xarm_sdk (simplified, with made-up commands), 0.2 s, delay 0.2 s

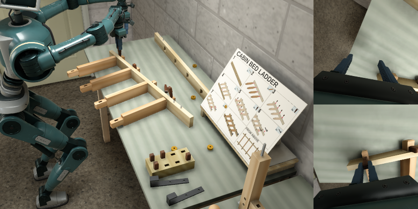R 506 92 106, 1 0 -100, 23 -97 0, 14. L 584 292 115, -4 -1 -100, 23 -97 0, 75. Base. Camera 117 -1550 964, 28 75 -60, 94 -35 0
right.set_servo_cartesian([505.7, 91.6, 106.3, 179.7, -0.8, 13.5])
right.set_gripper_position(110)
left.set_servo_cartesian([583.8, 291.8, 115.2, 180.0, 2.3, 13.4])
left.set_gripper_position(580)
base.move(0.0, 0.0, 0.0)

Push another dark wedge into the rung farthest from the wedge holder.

right.set_servo_cartesian([505.6, 90.7, 89.2, 179.6, -0.3, 13.6])
right.set_gripper_position(0)
left.set_servo_cartesian([584.7, 292.0, 113.8, 180.0, 2.4, 13.4])
base.move(0.0, -0.2, 0.0)
